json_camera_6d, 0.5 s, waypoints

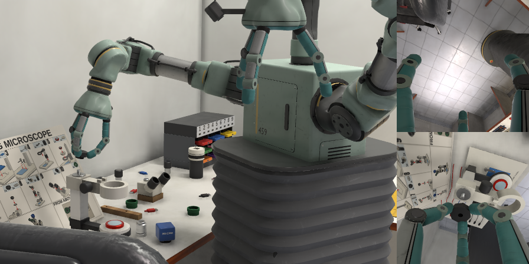R -287 47 1556, -26 96 1, 70 20 -68, 28, tips 0 -26 147, 18 9 146, -17 9 147. L 112 -67 960, -1 98 21, -50 -19 85, 142, tips 0 82 147, 71 -41 147, -71 -41 147. Base. Camera 638, 2 -98 -21
{"right": {"position": [-0.287, 0.047, 1.556], "rotation": [0.661, 0.176, 0.730, 0.702, 0.198, -0.684], "gripper": 0.028, "thumb": [0.000, -0.026, 0.147], "index": [0.018, 0.009, 0.146], "middle": [-0.017, 0.009, 0.147]}, "left": {"position": [0.112, -0.067, 0.960], "rotation": [-0.868, 0.099, -0.486, -0.496, -0.186, 0.848], "gripper": 0.142, "thumb": [0.000, 0.082, 0.147], "index": [0.071, -0.041, 0.147], "middle": [-0.071, -0.041, 0.147]}, "base": [0.000, 0.000, 0.000]}

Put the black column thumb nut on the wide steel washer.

{"right": {"position": [-0.287, 0.059, 1.561], "rotation": [0.654, 0.170, 0.737, 0.708, 0.205, -0.675], "gripper": 0.013, "thumb": [0.000, -0.007, 0.138], "index": [0.000, -0.003, 0.136], "middle": [0.002, -0.006, 0.136]}, "left": {"position": [0.112, -0.067, 0.960], "rotation": [-0.869, 0.099, -0.486, -0.496, -0.185, 0.849], "gripper": 0.142, "thumb": [0.000, 0.082, 0.147], "index": [0.071, -0.041, 0.147], "middle": [-0.071, -0.041, 0.147]}, "base": [0.000, 0.000, 0.000]}
